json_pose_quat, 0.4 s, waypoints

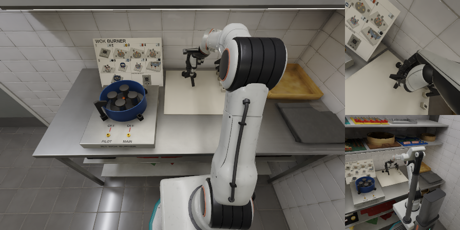R 774 -39 137, 0 5 -100, 100 8 0, 6, tips 22 53 176, 34 80 178, 9 81 178, -14 61 80, -31 59 72. Base. Camera 17 149 711, 60 -6 -80, -10 -100 0
{"arm": {"position": [0.774, -0.039, 0.137], "rotation": [0.018, -0.678, -0.735, -0.016], "gripper": 0.006, "thumb": [0.022, 0.053, 0.176], "index": [0.034, 0.080, 0.178], "middle": [0.009, 0.081, 0.178], "ring": [-0.014, 0.061, 0.080], "little": [-0.031, 0.059, 0.072]}, "base": [0.000, 0.000, 0.000]}

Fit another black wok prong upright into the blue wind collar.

{"arm": {"position": [0.774, -0.042, 0.148], "rotation": [0.086, -0.724, -0.678, -0.094], "gripper": 0.000, "thumb": [0.023, 0.072, 0.169], "index": [0.032, 0.070, 0.174], "middle": [0.009, 0.071, 0.174], "ring": [-0.014, 0.061, 0.079], "little": [-0.030, 0.059, 0.073]}}
